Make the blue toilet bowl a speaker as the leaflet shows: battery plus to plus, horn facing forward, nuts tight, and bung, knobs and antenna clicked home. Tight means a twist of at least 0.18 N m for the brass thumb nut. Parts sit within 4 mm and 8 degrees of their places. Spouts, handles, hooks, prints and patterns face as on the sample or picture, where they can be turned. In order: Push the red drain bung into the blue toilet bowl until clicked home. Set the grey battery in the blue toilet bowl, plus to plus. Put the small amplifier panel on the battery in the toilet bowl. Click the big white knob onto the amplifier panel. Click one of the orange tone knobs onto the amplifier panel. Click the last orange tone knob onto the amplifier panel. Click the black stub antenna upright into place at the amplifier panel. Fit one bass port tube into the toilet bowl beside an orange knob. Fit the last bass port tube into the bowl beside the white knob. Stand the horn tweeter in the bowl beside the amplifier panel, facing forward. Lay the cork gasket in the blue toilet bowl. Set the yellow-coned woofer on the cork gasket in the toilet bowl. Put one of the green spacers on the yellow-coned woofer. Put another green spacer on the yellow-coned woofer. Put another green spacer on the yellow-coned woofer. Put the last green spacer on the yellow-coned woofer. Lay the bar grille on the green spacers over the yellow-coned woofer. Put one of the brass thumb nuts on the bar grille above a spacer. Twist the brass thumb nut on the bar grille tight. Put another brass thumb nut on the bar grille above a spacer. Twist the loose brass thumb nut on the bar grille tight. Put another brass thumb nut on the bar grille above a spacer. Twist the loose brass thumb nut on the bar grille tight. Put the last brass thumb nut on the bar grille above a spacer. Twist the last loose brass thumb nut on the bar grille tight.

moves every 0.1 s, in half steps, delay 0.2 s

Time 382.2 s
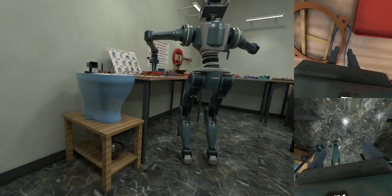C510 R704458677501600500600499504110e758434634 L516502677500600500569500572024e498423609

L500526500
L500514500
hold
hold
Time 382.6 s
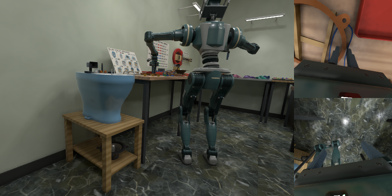C510 R704458677501600500600499504110e758434634 L516508677500600500569500572024e498425610

L500500500500500500476
hold
hold
hold
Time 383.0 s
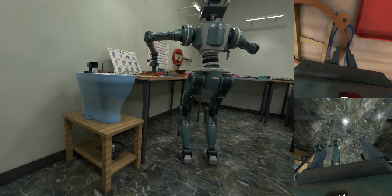C510 R704458677501600500600499504110e758434634 L516508677500600500569500572012e498425610

hold
hold
L500482500
L500460500
L498432498
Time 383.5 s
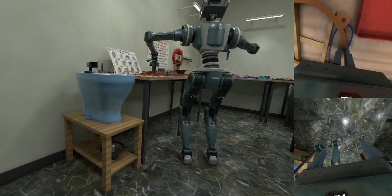C510 R704458677501600500600499504110e758434634 L516505677500600500569500572011e498424610

L493416489500498500500
L478416465
L468430440500498500500
L457450421500498500500e500484406
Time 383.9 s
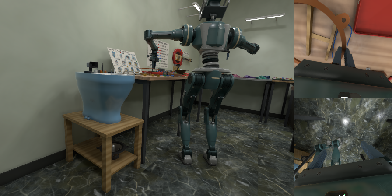C510 R704458677501600500600499504110e758434634 L514490674500600500568500573011e497421602

L452468411500496500500e509490400
L448484406e517492401
L448494404498496500500e522492405
L448498404
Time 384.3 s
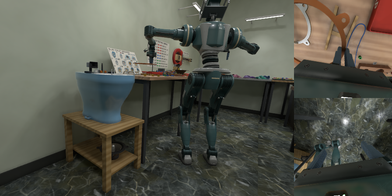C510 R704458677501600500600499504110e758435634 L503482653500600501567499574011e499418581

L448500406
L450500407500498500500
L448500404500496500500
L448500404e543498433
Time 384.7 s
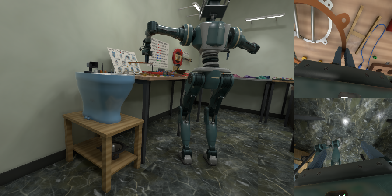C510 R704458677501600500600499504110e758434634 L492482632500600501565499576011e506415562

L448500404498498500500
L448500406498496500500
L448500406
L448500406500498502500e537500460
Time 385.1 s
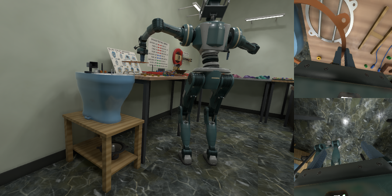C510 R704458676501600500600499504110e758434634 L480482612501600501564499577011e515414549

L448500404500498502500e534506464
L448500406
L448500406500496500500
L448500406
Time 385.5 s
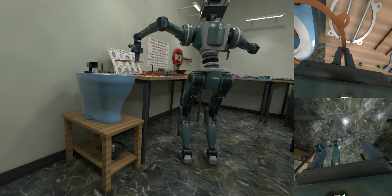C510 R704458677501600500600499504110e758434634 L470482594500600501563499578011e522415541

L448500404
L448502406498498500500
L448504406498496500500
L450510409
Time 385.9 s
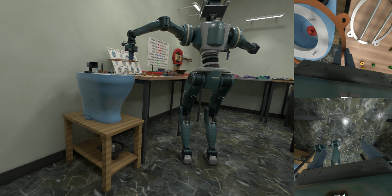C510 R704458676501600500600499504110e758434634 L459483573500600501561499579011e524415539

L452516413500498502500
L462526433500498502500
L475534456498498502500
L487538481
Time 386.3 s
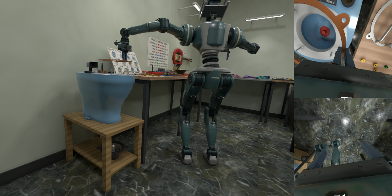C510 R704458676501600500600499504110e758434634 L450486555500600501559499580011e522419541

L494538496
L498534500
L500530502
L500518502
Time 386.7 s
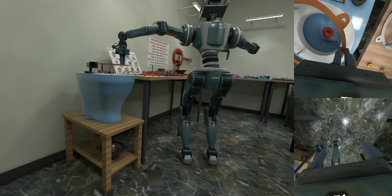C510 R704458677501600500600499504110e758434634 L448494552500600500559500581011e520423543

hold
hold
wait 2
L502510496
L504522494
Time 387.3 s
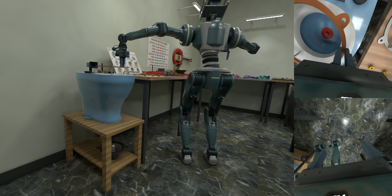C510 R704458677501600500600499504110e758434634 L448497552500600500559500581011e520424543

L502526496
L500524500
L500526500
L500528500
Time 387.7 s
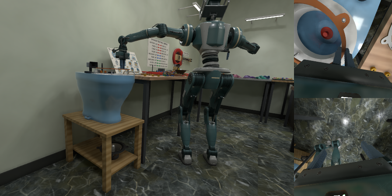C510 R704458676501600500600499504110e758434634 L448502552500600500559500581011e520427544

L500528500
L500526500
L500522498
L500518500
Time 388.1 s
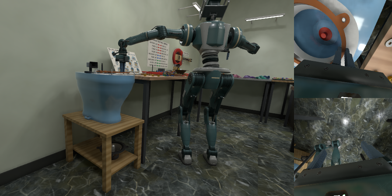C510 R704458677501600500600499504110e758434634 L448508552500600500559500581011e519430545

L500510500
hold
hold
L500502500500500500512
hold
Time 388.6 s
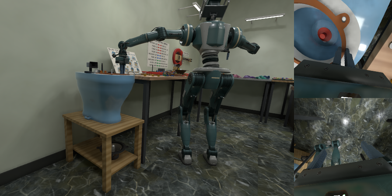C510 R704458677501600500600499504110e758434634 L448510552500600500559500581011e519432545

hold
hold
hold
hold
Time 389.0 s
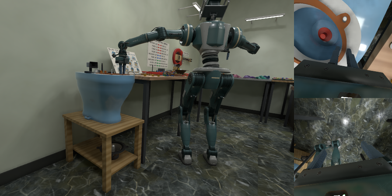C510 R704458676501600500600499504110e758434634 L448510551500600500559500581023e519432545

L500482502
L500460502500500500525
L502430502500504500500
L505408508500510500500
L509398521500514500500
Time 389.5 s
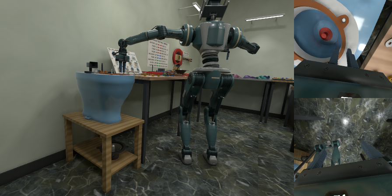C510 R704458676501600500600499504110e758434634 L448499552500600500561500579038e520427544

L516400533500514498500
L525410552500514498500
L531424570500514500500
L536444587500514500500
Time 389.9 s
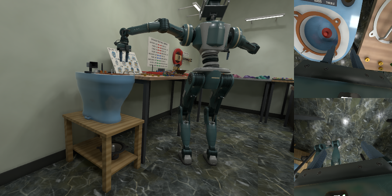C510 R704458676501600500600499504110e758434634 L452480559500600500568500573048e523416540

L540462597500514498500
L543480601502514498500
L545494601502514500500
L545500601500512500500
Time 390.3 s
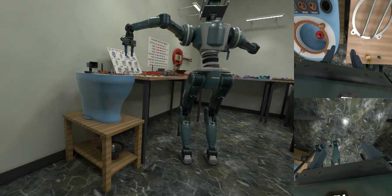C510 R704458677501600500600499504110e758434634 L460471579500600500575500566048e524410540

L543500603500512500500e474502524
L543500603502512498500e470504530
L545500603502510498500e466506536
L545500603500510500500
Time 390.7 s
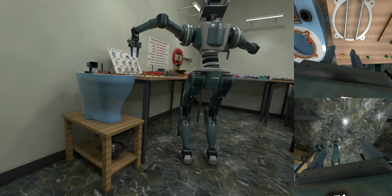C510 R704458676501600500600499504110e758435634 L471471604500600500582500558048e519410545

L543500603500512500500
L545500603500512500500
L545500603502512500500
L545500603502512500500e459512567
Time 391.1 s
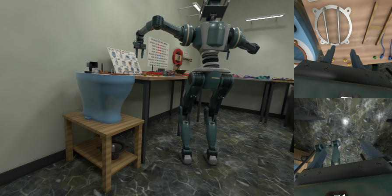C510 R704458677501600500600499504110e758434634 L480471624500600500586500552048e510410556

L545500603500512498500e459520579
L545500605500512498500
L543500605502510500500
L543502601500510500500
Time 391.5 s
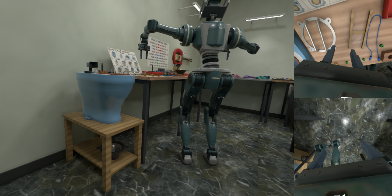C510 R704458677501600500600499504110e758435634 L491471649500600500590500543048e502413573

L545500601500512500500
L545500603500512500500
L545500603502510500500
L545500603502512500500
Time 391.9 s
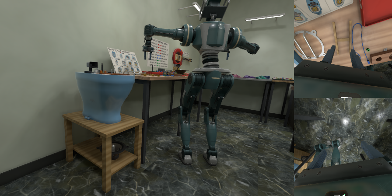C510 R704458677501600500600499504110e758435634 L499471668500600500593500536048e497418594

L545500603502512500500
L544500599500510500500
L540500593500510500500e524512596
L531500572502508502500e521502572
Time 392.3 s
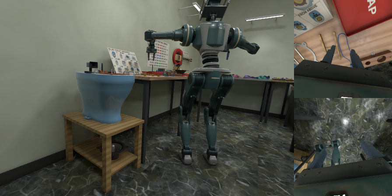C510 R704458677501600500600499504110e758435634 L509471690500600500596500528048e499423617

L521498549502506502500
L510500525
hold
hold
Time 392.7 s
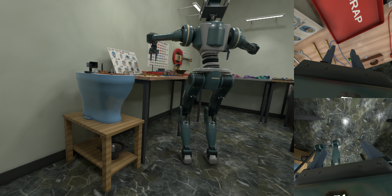C510 R704458677501600500600499504110e758435634 L514471702500600500597500524048e503423629

hold
hold
B505497496
B514492490
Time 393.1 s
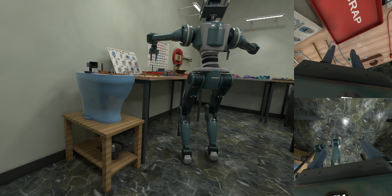C510 R704458677501600500600499504110e758435634 L514471702500600500597500524048e503424628

L502500502 B525485484
B534479478
B542474472
B549470467
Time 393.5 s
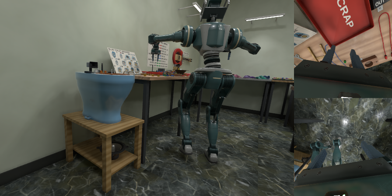C510 R713458683501600500600499499110e765435638 L524471717500600501598500520048e511423644

B553467465
B556466463
B556466463
B554466463
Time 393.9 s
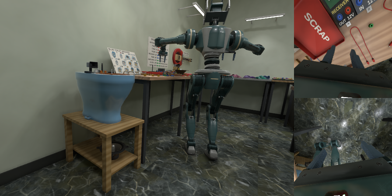C510 R736458697501600500599499489110e784435647 L552471750500600500600500509048e531423679

B550468465
B546471469
B539476474
B531481479
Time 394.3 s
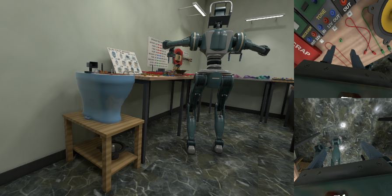C510 R763458708500600500597500477110e803435653 L587471782500600500600500498048e555423711

B522487485
B512493492
hold
hold
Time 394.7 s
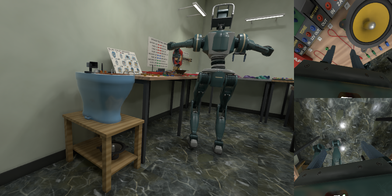C510 R773459712500600500596500474110e812435655 L599471793500600500600500494048e567423725

hold
hold
hold
hold
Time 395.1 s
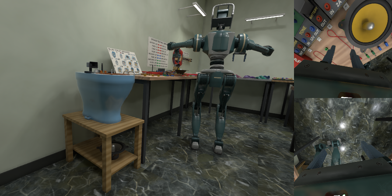C510 R772458711501600500597499474110e811435655 L598471792500600501600500494048e566423725

hold
L502492502500496500500
L506482504500490500500
L515482513500480500500
L525486522500472500500
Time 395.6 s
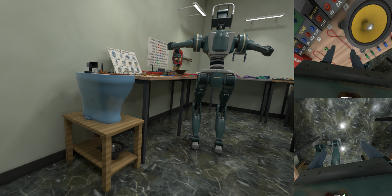C510 R772458711501600500597499474110e811435655 L599469792500600500600500497048e567423726

L530490528500466500500
L532494530500464500500
L530496528500466500500
L530498528500468500500
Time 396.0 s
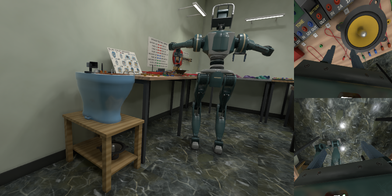C510 R772458711501600500597499474110e811435655 L606467799500600500597500524048e573423732

L526500524500472500500
L525500522500474500500
L525502524502472500500
L528504526502468500500
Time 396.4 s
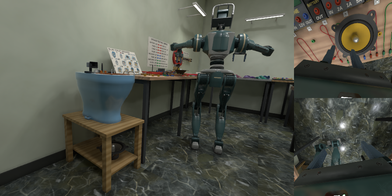C510 R772458711501600500597499474110e811435655 L611466803500600500591500542048e579423737

L530506528500466500500
L530508528500464500500
L528514526500464500500
L525520522500466500500
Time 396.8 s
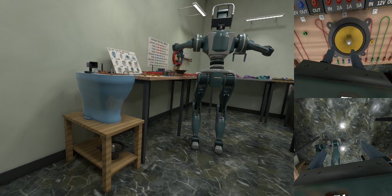C510 R772458711501600500597499474110e811435655 L618468810500600500575500566048e587424742

L515526515502472500500e517502511
L507528509502480500500
L502530502500490500500
L502534500
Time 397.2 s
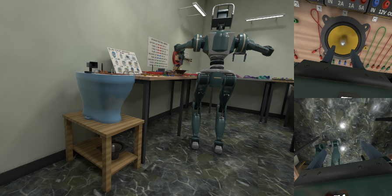C510 R772458711501600500597499474110e811435655 L621473813500600500562500579048e591425744

L500536500500500500500
L500530500
L500518500
hold
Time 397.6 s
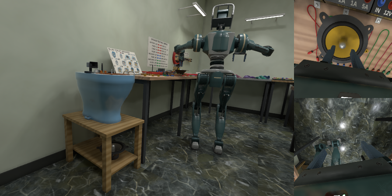C510 R772458711501600500597499474110e811435655 L621480813500600500561500579048e591428744

hold
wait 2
L500512498
L502526496
L502540496500498500500
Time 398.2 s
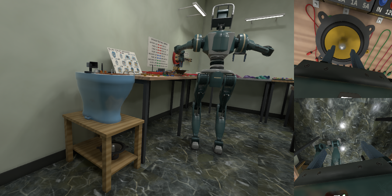C510 R772458711501600500597499474110e811435655 L621481813500600500561500579048e591429744

L502546498500498500494
L500544500
L500538500
L500530500
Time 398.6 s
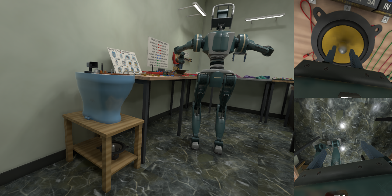C510 R772458711501600500597499474110e811435655 L621491812500600500560500580042e592433744

L500524500
L500512500
L500504500
hold
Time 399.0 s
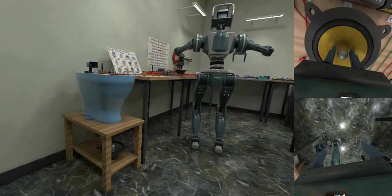C510 R772458711501600500597499474110e811435655 L621496812500600500560500580042e592435744

L500500500500500500473
hold
hold
hold
hold
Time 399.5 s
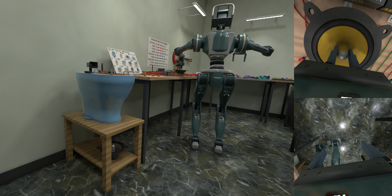C510 R772458711501600500597499474110e811435655 L621496812500600500560500580030e592435743

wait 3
L500482500
L500460500
L500430502
L504408502502502498500e494458504
L504412494502512498500
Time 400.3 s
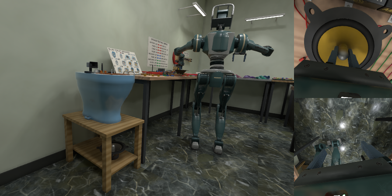C510 R772458712501600499597499474110e811435655 L621493812499600499560501580030e592433744

L501440488502522500500
L499460478502530500500
L498470470500534500500
L498472464500536500500
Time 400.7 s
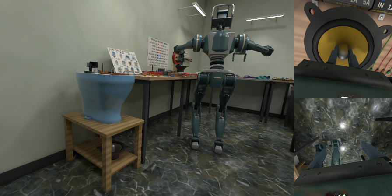C510 R772458712501600500596499474110e811435655 L621481811500600500569500572030e588428742

L498476464500538500500
L498480464500538498500
L497480462500536498500
L497480462500536500500
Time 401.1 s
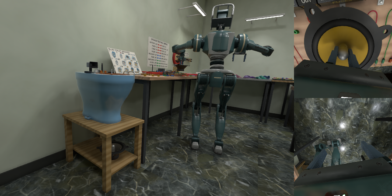C510 R772458712501600500597499474110e811435655 L620478803500600500587500550030e582428738

L498482462500536500500
L498484462500538500500
L498484462502538500500
L498484464502536500500
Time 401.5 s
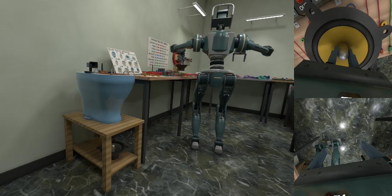C510 R772458712501600500597499474110e811435655 L620478796500600500597500524030e576428734

L498484464500536500500
L497484462500536500500e479492481
L497484462500536500500e477488478
L498486464500534500500e481492481
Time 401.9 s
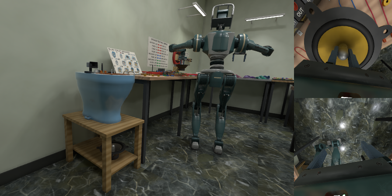C510 R772458712501600500596499474110e811435655 L619477788500600500600500495030e571427729

L500486468500532500500e483492483
L498486472500526500500
L497484480500518500500
L499484490500508500500
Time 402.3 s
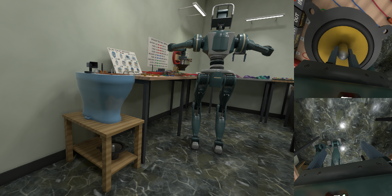C510 R772459712501600500597499474110e811435656 L618478781500600500595500470030e567426725

hold
L502486498
L502486498
hold
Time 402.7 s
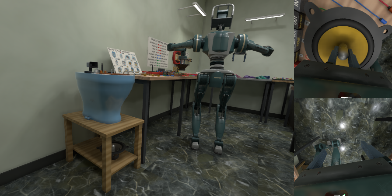C510 R772458712501600500597499474110e811435656 L618477779500600500594500465030e566426725

hold
hold
L502484496
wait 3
B499501501
B494504505
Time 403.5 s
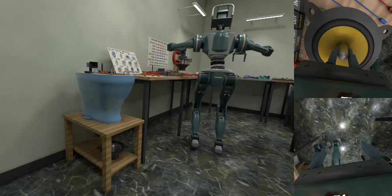C510 R772458712501600500597499474110e811435656 L618477779500600500594500465030e566426725

B484509514
B472515525
B462521535
B454525542
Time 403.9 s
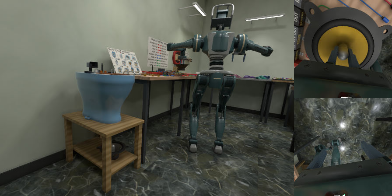C510 R767459711500600499597499476110e806435656 L612477774500600500595500467030e558426715

B448528548
B444530550
B444530551
B446529549
